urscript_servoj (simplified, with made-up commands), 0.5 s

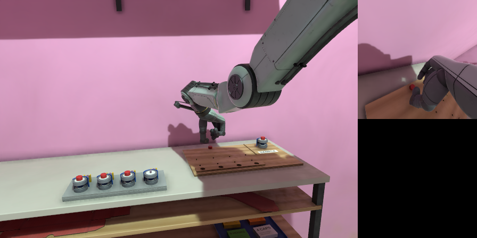R joints 74 41 47 -36 -74 73, 165 -706 40, -2 -2 -100, -78 -63 3, 14, tips 22 33 128, 23 80 131, 7 52 89, -13 49 79. Torso joints 646. Base. Camera 385 254 378, -9 -97 -23, -99 10 -4
servoj([1.2949, 0.7120, 0.8200, -0.6367, -1.2906, 1.2730])
rq_move(223)
set_thumb([0.022, 0.033, 0.128])
set_index([0.023, 0.080, 0.131])
set_middle([0.007, 0.052, 0.089])
set_ring([-0.013, 0.049, 0.079])
set_torso([0.646])
set_base([0.000, 0.000, 0.0000])

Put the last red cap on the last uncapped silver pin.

servoj([1.2950, 0.7278, 0.7617, -0.6457, -1.2623, 1.3064])
set_thumb([0.022, 0.032, 0.128])
set_ring([-0.013, 0.049, 0.080])
set_base([0.000, 0.000, -0.0001])
